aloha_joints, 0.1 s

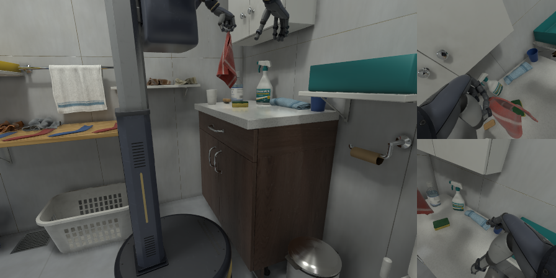R joints 74 60 -66 141 59 -68 81, 420 -92 1173, 1 42 -91, 98 16 8, 96, tips 15 -11 123, 21 102 125, 4 104 125, -13 105 122, -28 104 103. L joints 121 77 -93 131 83 -76 47, 444 265 1263, 9 -2 -100, -98 18 -9, 0, tips 16 -39 107, 19 -50 108, 7 -45 62, -10 -43 56, -22 -42 51. Torso joints 810. Base. Camera -161 -812 1000, 38 89 -26, 91 -40 -3
[2.104, 1.337, -1.616, 2.290, 1.452, -1.326, 0.820, 0.00, 0.016, -0.039, 0.107, 0.019, -0.050, 0.108, 0.007, -0.045, 0.062, -0.010, -0.043, 0.056, -0.022, -0.042, 0.051, 1.283, 1.039, -1.149, 2.465, 1.027, -1.188, 1.415, 1.00, 0.015, -0.011, 0.123, 0.021, 0.102, 0.125, 0.004, 0.104, 0.125, -0.013, 0.105, 0.122, -0.028, 0.104, 0.103, 0.810, 0.000, 0.000, 0.000]

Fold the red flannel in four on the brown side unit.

[2.103, 1.338, -1.616, 2.290, 1.452, -1.326, 0.819, 0.00, 0.019, -0.049, 0.101, 0.022, -0.041, 0.102, 0.007, -0.045, 0.063, -0.011, -0.043, 0.056, -0.021, -0.041, 0.052, 1.284, 1.038, -1.149, 2.465, 1.027, -1.188, 1.415, 1.00, 0.015, -0.011, 0.124, 0.021, 0.104, 0.125, 0.004, 0.104, 0.125, -0.013, 0.105, 0.122, -0.028, 0.103, 0.102, 0.810, 0.000, 0.000, 0.000]
